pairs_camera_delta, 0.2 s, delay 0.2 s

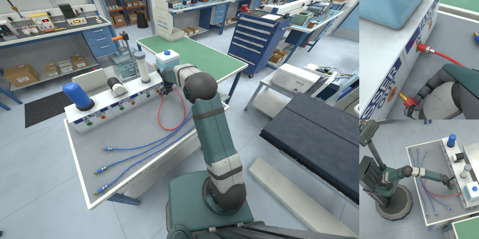R -132 -186 882, -67 42 62, 64 -10 76, 2, tips 20 35 124, 16 60 125, 7 45 63. Base. Camera 632, 0 -61 -79

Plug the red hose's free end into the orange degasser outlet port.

position x=-1 y=+1 z=+2 rotation rx=+4.1 ry=-3.5 rz=-8.9 grip=-2 thumb thumb_x=-1 thumb_y=+33 thumb_z=-16 index index_x=+7 index_y=-33 index_z=-18 middle middle_x=+0 middle_y=+0 middle_z=+0 | base forward=+0 left=+0 turn_left=+0.0
